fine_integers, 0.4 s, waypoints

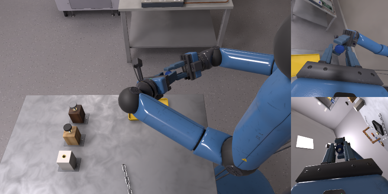R 458 105 214, 16 98 14, -58 21 -79, 29. L 449 124 226, 24 -88 -41, -79 -42 46, 42. Base. Camera 30 555 896, 48 -37 -80, -65 -76 -4
45844,10505,21444,-13232,5645,4017,2884,44906,12407,22558,19307,-8026,8262,4200,0,0,0

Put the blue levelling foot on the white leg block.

45838,10523,21431,-13236,5607,3991,2547,44872,12385,22515,19302,-8048,8281,2400,28,10,-10
